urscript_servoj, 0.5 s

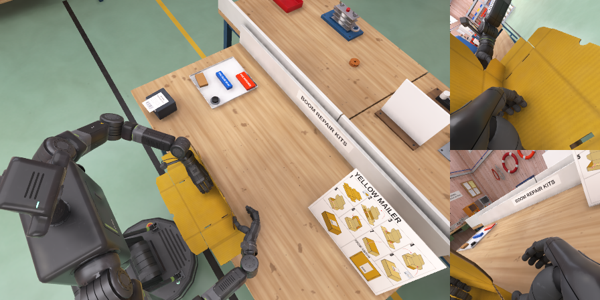R joints 14 30 -18 74 108 -46 -11, 485 -162 856, -5 93 -38, 100 6 1, 53, tips 13 17 124, 21 85 126, 4 85 125, -12 86 122, -28 88 109. L joints 38 35 -62 94 73 -52 -53, 410 69 818, 16 -3 -99, 1 100 -3, 80, tips 15 1 124, 22 -94 125, 4 -93 125, -12 -94 121, -28 -94 107. Torso joints 375. Base. Camera 243 -389 2060, 26 39 -89, 85 -53 1
servoj([0.2437, 0.5163, -0.3210, 1.2831, 1.8857, -0.8049, -0.1952]) # right
rq_move(113) # right
set_thumb([0.013, 0.017, 0.124]) # right
set_index([0.021, 0.085, 0.126]) # right
set_middle([0.004, 0.085, 0.125]) # right
set_ring([-0.012, 0.086, 0.122]) # right
set_little([-0.028, 0.088, 0.109]) # right
servoj([0.6693, 0.6192, -1.0908, 1.6372, 1.2716, -0.9109, -0.9219]) # left
rq_move(44) # left
set_thumb([0.015, 0.001, 0.124]) # left
set_index([0.022, -0.094, 0.125]) # left
set_middle([0.004, -0.093, 0.125]) # left
set_ring([-0.012, -0.094, 0.121]) # left
set_little([-0.028, -0.094, 0.107]) # left
set_torso([0.375])
set_base([0.000, 0.000, 0.0000])

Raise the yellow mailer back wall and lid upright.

servoj([0.2287, 0.5141, -0.3270, 1.3046, 1.8790, -0.7946, -0.1839]) # right
rq_move(70) # right
set_thumb([0.017, 0.000, 0.124]) # right
set_index([0.021, 0.084, 0.125]) # right
set_ring([-0.012, 0.085, 0.122]) # right
servoj([0.6518, 0.6087, -1.1010, 1.6023, 1.2649, -0.8913, -0.9420]) # left
rq_move(83) # left
set_thumb([0.018, -0.010, 0.126]) # left
set_index([0.021, -0.094, 0.125]) # left
set_ring([-0.013, -0.094, 0.122]) # left
set_little([-0.028, -0.095, 0.108]) # left
